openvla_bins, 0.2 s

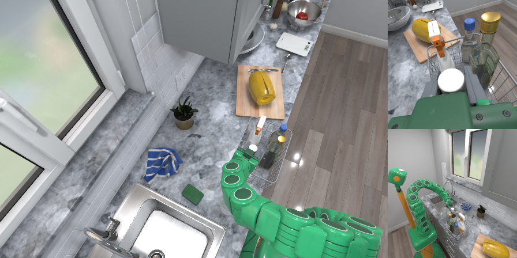R 256 82 1006, 53 -42 74, 82 49 -30, 41. Camera 1169, -2 -49 -87

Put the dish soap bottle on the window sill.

127 109 97 129 122 120 83
